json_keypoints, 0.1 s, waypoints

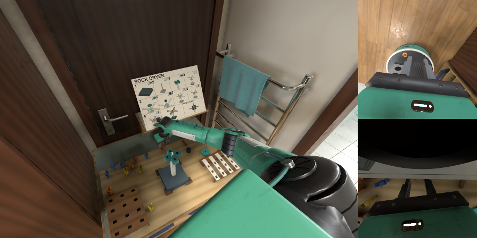R 689 -360 879, 24 1 -97, 0 -100 -1, 36. L 5 401 704, 0 0 -100, 100 3 0, 30. Base. Head -38 42. Camera 119 -52 1658, 59 -46 -66, -61 -79 0
{"right": {"points": [659.7, -361.3, 995.5, 688.9, -331.8, 879.5, 688.9, -387.8, 878.8]}, "left": {"points": [5.0, 401.6, 824.2, 29.7, 402.1, 704.2, -20.3, 400.7, 704.3]}, "base": [0.0, 0.0, 0.000], "head": [-0.656, 0.725]}

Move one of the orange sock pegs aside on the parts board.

{"right": {"points": [663.6, -360.9, 976.8, 693.2, -331.6, 860.8, 693.7, -387.6, 860.3]}, "left": {"points": [4.9, 401.3, 824.1, 29.6, 402.3, 704.0, -20.4, 400.7, 704.2]}, "base": [0.3, -0.6, 0.000], "head": [-0.641, 0.739]}
